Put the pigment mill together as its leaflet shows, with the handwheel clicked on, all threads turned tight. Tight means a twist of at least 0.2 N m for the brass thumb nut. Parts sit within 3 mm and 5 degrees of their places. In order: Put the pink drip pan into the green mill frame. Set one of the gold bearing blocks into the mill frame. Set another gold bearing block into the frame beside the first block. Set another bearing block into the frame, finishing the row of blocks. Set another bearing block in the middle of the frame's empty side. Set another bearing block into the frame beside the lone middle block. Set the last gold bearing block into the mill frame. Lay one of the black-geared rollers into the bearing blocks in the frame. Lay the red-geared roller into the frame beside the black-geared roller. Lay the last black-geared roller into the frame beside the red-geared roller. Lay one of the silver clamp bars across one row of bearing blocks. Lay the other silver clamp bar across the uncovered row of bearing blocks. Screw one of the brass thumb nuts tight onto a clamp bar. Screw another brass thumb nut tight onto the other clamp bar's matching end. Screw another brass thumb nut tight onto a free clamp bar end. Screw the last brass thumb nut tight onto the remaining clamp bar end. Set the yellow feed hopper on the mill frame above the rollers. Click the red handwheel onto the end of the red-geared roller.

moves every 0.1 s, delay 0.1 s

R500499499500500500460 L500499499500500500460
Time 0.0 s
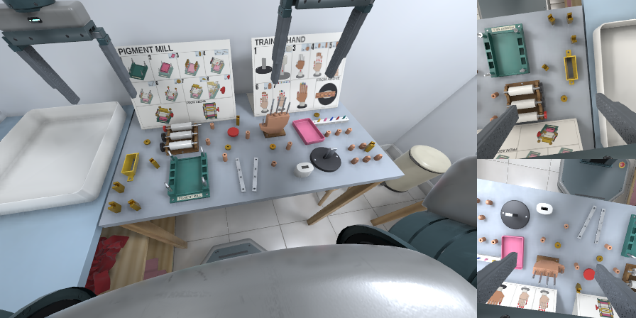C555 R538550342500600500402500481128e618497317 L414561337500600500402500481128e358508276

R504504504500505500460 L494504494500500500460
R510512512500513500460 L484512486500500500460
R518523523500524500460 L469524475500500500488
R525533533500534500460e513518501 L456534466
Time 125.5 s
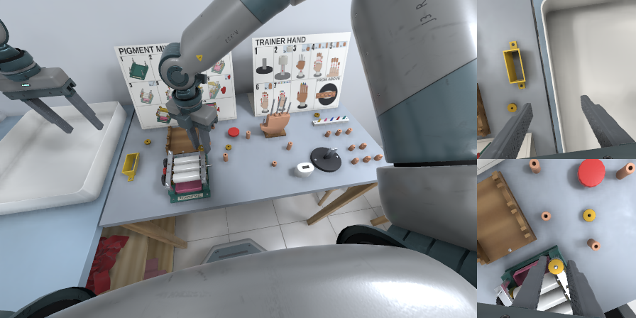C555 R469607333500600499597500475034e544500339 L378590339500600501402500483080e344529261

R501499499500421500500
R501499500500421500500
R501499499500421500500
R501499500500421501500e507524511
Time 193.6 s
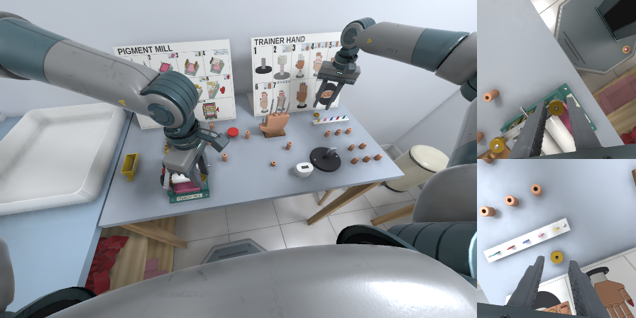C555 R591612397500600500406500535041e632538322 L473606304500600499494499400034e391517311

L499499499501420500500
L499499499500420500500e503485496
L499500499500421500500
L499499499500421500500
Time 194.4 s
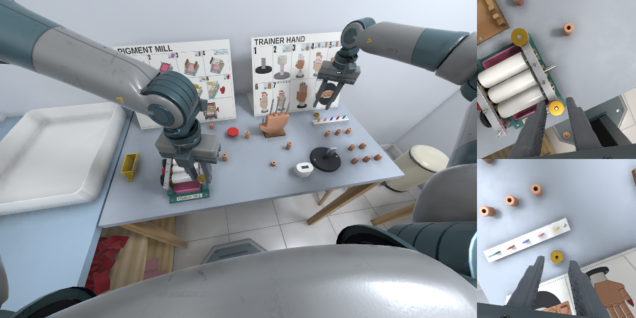C555 R591612397500600500406500535041e631538322 L473606304500600500600500508034e394508309

L500499499500420500500
L499499499500435500500
L500499499500458500500
hold
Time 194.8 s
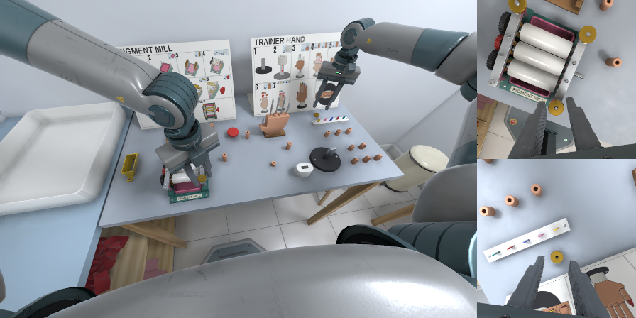C555 R591612397500600500406500535041e631538322 L473607304500600500565500576034e396503307

hold
hold
hold
L499499498500504500467
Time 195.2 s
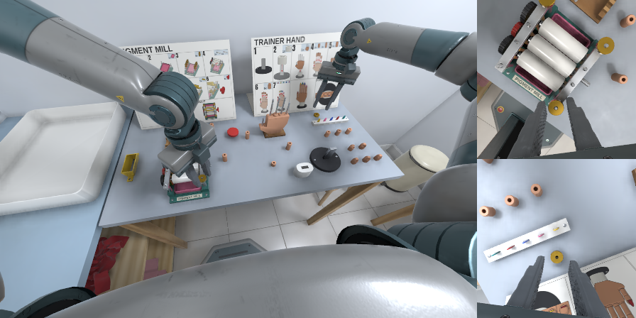C555 R591612397500600500406500535041e631538322 L473607304500600500556500583034e396503307

L499499498500524500500
L500499499501547499500e495511502
L500499499501566499500
L500499499501575499500
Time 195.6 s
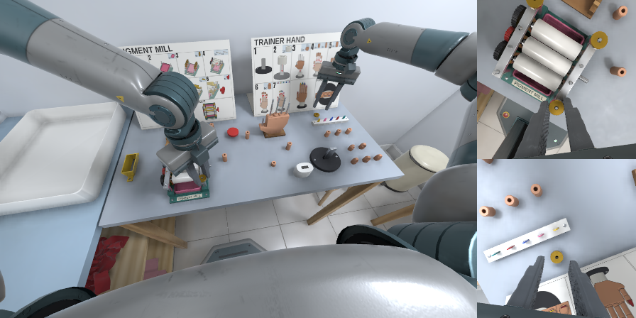C555 R591612397500600500406500535041e632538322 L473607304500600500576500565024e395505308

L500499499500578499500e492518504
L500499499500580499500
L500499499500580499500
L500499499500580499500e493516503
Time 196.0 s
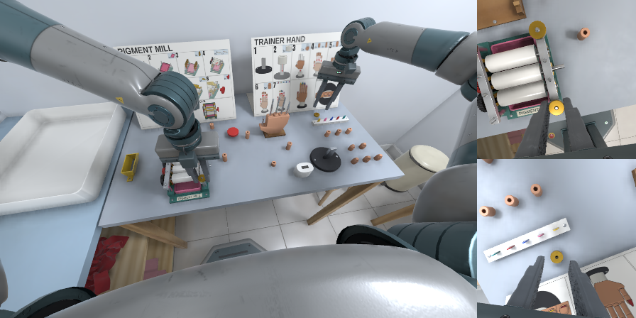C555 R591612397500600500406500535041e632538322 L473606304500600500599500488024e393510309

L500499499500580499500
L500499499500581499500
L500499499500581500500e495516504
L500500499500581500500
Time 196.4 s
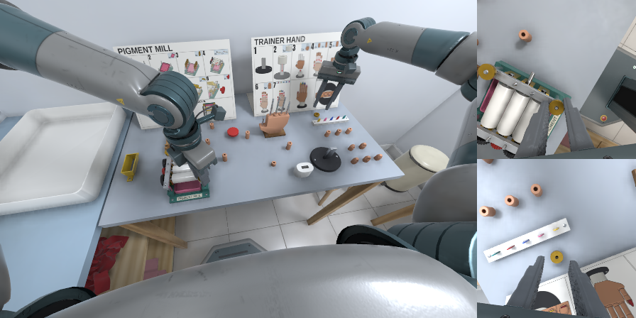C555 R591612397500600500406500535041e632538322 L473606304500600500556500417024e392515310

L500500499500580500500e496515504
L500500499500580500500
L500500499500580500500e496514503
L500500499499580500500
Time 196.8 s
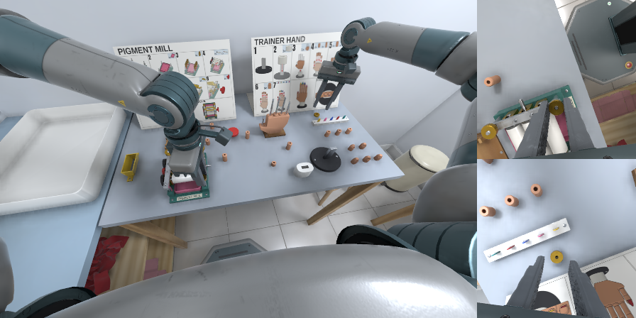C555 R591612397500600500406500535041e632538322 L473607304500600500474500403024e391519312

L500500499499580500500
L500500499499580500500e497514503
L500500499500580500500
L500500499500580500500
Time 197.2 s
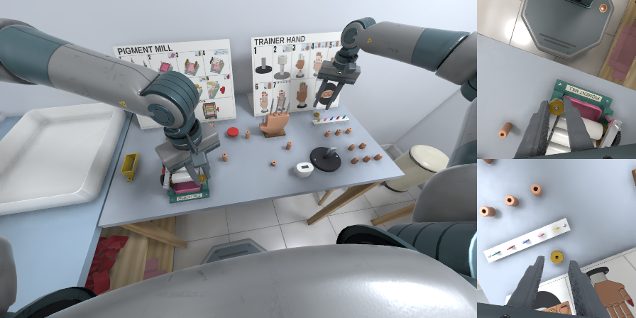C555 R591612397500600500406500535041e632538322 L473606304500600500410499456024e391523312

L500500499500580500500e498513503
L500500499500581500500
L500500499500581500500
L500500499500581500500e498512502
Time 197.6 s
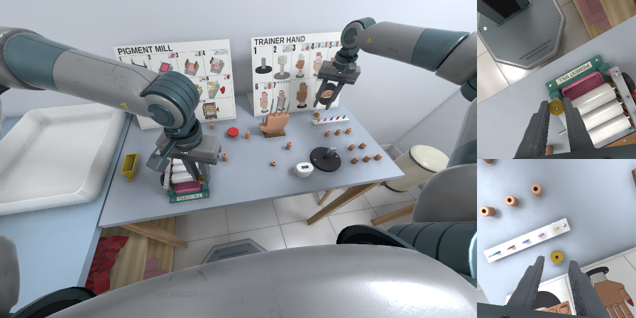C555 R591612397500600500406500535041e632538322 L473607304499600500408499539024e390527313

L499500499500577500500
L499500499500542500500
L499500499500495500510e499501500
L499500499500455500500e500494499
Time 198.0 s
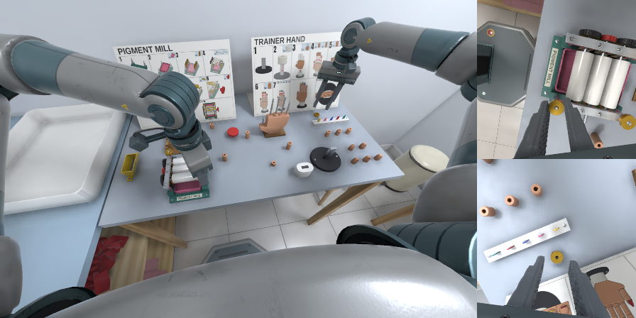C555 R591612397500600500406500535041e632538322 L473607304499600500454500589026e390530314

L499499498500433500500
L499499498500424500500e502490498
L500499498500421500500
L500499499500420500500e500487497
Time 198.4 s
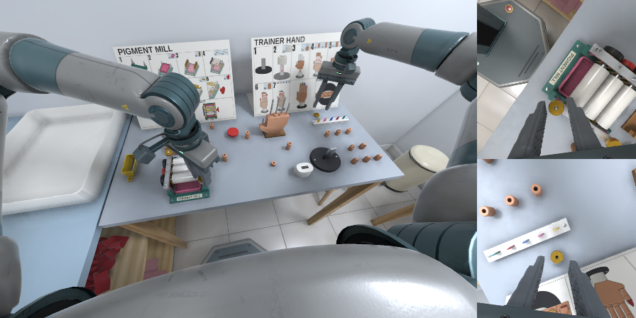C555 R591612397500600500406500535041e632538322 L473607304499600500409499541034e390527313

L500499499500420500500
L499499499500420500500
L500499499500420500500e500489497
L499500499500420500500
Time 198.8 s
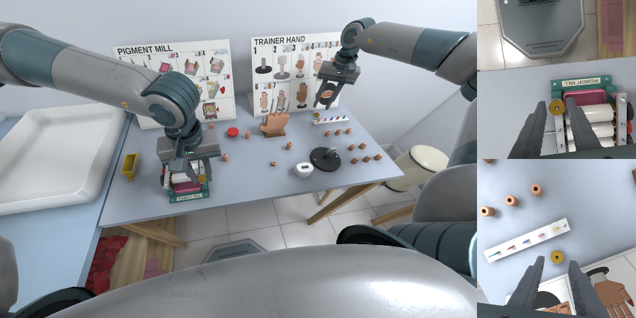C555 R591612397500600500406500535041e631538322 L473607304499600499409499458034e391523312

L499499499501420500500
L499499499501420500500e501488497
L499499498500420500500
L500499499500420499500e501486496
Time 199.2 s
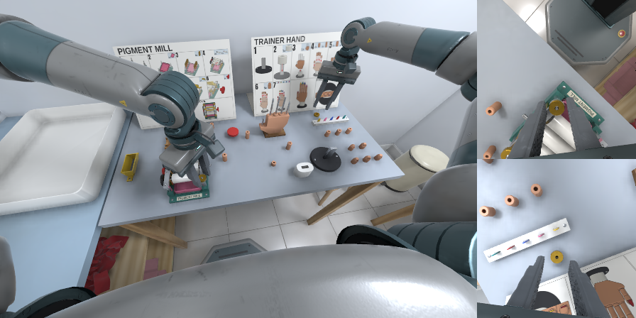C555 R591612397500600500406500535041e631538322 L473607304499600500473499404034e391519311

L500499499500420499500
L500500499500420500500
L499499499500420500500e504486496
L499499499500420500500
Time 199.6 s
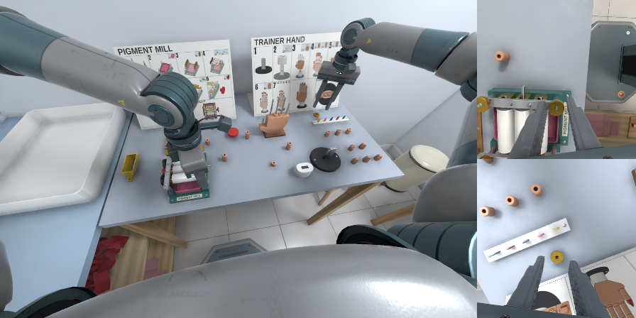C555 R591612397500600500406500535041e632538322 L473607304500600499555499416034e392515310

L499499499500420500500
L499499499500420500500e505485496
L499500499500420500500
L499499499500420500500
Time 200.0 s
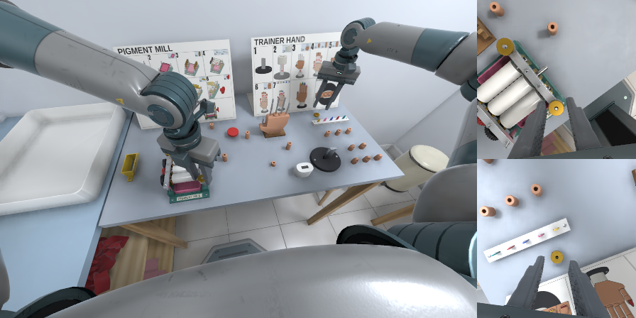C555 R591612397500600500406500535041e632538322 L473607304500600500599499487034e393510309

L499499499500421500500e507484495
L500499499500421500500
L500499499500435500500
L500499498500458500500
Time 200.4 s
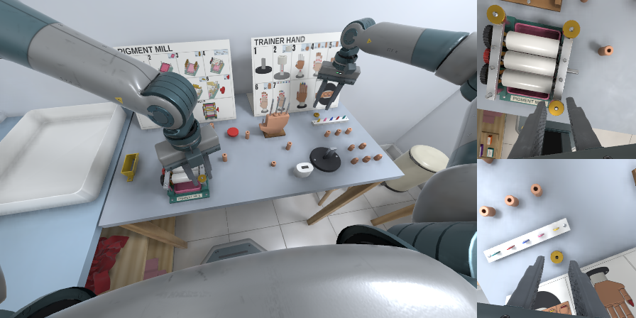C555 R591612397500600500406500535041e632538322 L473607304500600500576500565034e395505308

hold
hold
L499500499
hold
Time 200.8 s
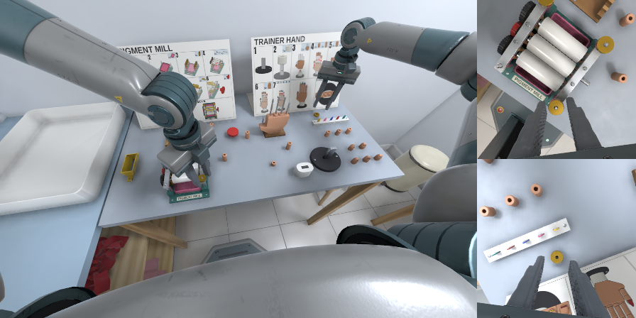C555 R591612397500600500406500535041e631538322 L473607304500600500556500583034e396504307

L499500499500500500467
L499499499500514500500
L499499499500537500500
L499499499500559500500e496512504
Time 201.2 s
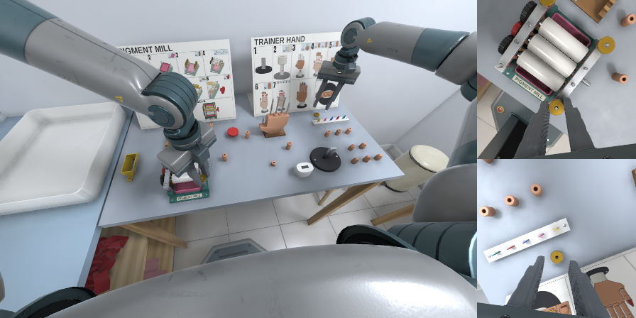C555 R591612397500600500406500535041e631538322 L473607304500600500561500579024e395505308

L499499499501573500500
L500499499501578500500
L500499499501580500500e495515504
L500499499501580500500
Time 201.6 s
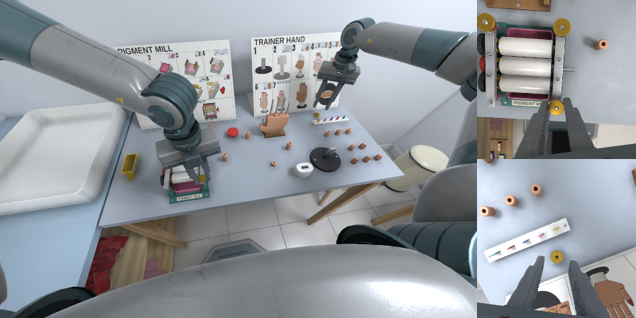C555 R591612397500600500406500535041e631538322 L473607303500600500598500517024e394509309

L500499499500580500500
L500499499500580500500e494517504
L500499499500580500500
L500499499500580500500e495515504
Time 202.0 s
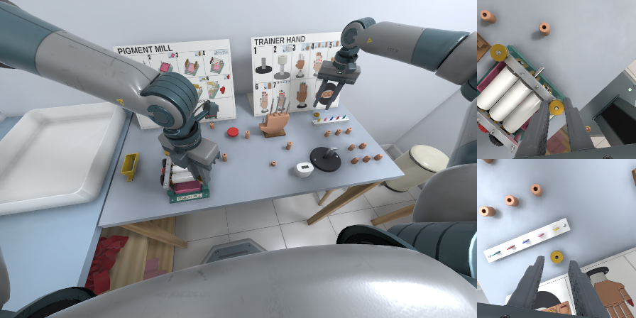C555 R591612397500600500406500535041e632538322 L473607303500600500571500429024e392514310

L500500499500580499500
L500500499500581499500e495515503
L500500499500581499500
L500500499500581499500
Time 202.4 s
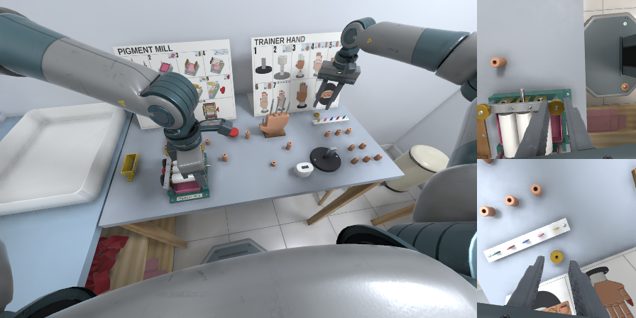C555 R591612397500600500406500535041e632538322 L473607304500600500504500400024e391518311

L500500499500580500500e497514503
L500500499500580500500
L500500499500580500500e498513503
L500500499500580500500
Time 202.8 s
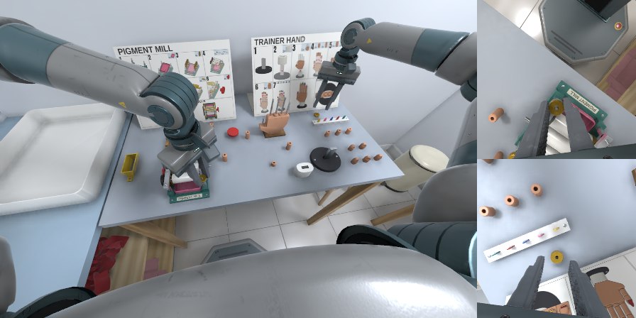C555 R591612397500600500406500535041e632538322 L473607304500600500427500432024e390522312

L500500499500581500500e498513503
L500500499500581500500
L500500499500581500500e498511502
L500500499500580500500
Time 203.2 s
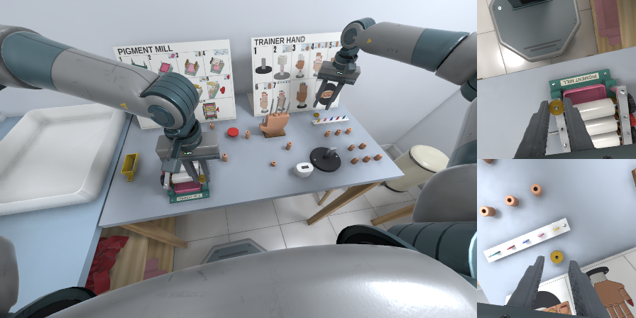C555 R591612397500600500406500535041e632538322 L473607304500600500401500510024e390526313

L499500499500580500500
L499500499500580500500e498512502
L499500499500559500500
L499500499500515500500
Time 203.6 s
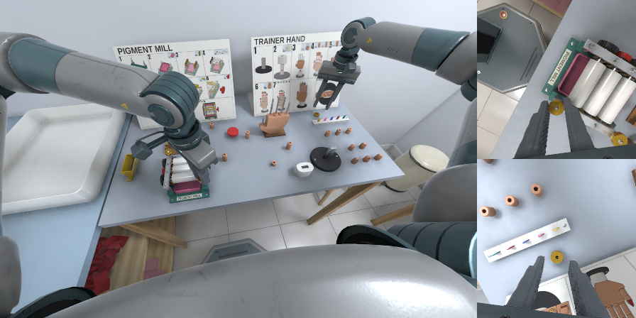C555 R591612397500600500406500535041e632538322 L473607304500600500442500581024e390529313

L499500499500471500510
L499500499500442500500e501495499
L500500499500428500500
L500499498500424500500e502489498
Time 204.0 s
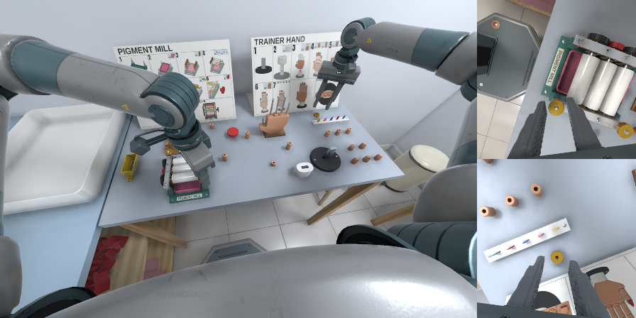C555 R591612397500600500406500535041e632538322 L473607304499600500418500558034e390528313

L500499498500422500500
L499499498500422500500e500488497
L499499499500422500500
L499499499500422500500e500489497
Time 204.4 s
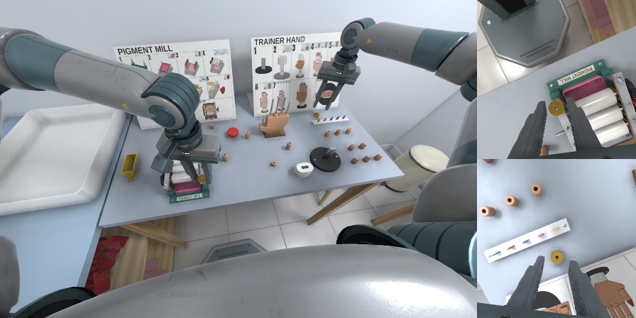C555 R591612397500600500406500535041e631538322 L473607303500600499401500489034e390524313

L499499499500422500500
L500499499500422500500e501488497
L500499499501422500500
L500499499501421500500e502487497
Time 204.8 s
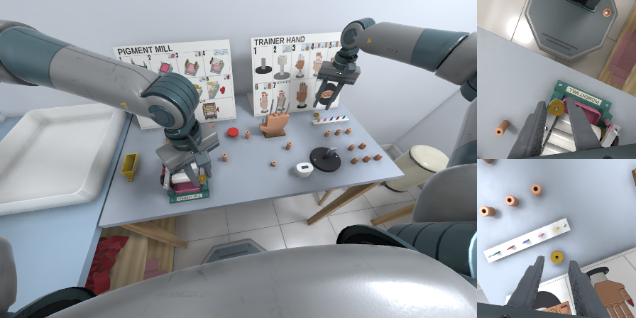C555 R591612397500600500406500535041e632538322 L473607304500600499441499419034e391521312

L499499499500421500500
L499499499500421499500e501488496
L499499499500422499500
L499500499500422500500e503486497
